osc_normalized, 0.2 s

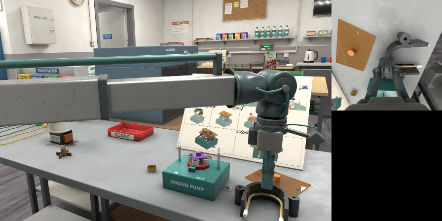R 724 635 930, 0 0 -100, 15 -99 0, 10. Base. Camera 838 27 1241, -54 81 -23, 84 54 -3

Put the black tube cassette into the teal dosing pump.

[0.000, 0.000, 0.018, 0.000, 0.000, 0.000, 1.00, 0.000, 0.000, 0.000]
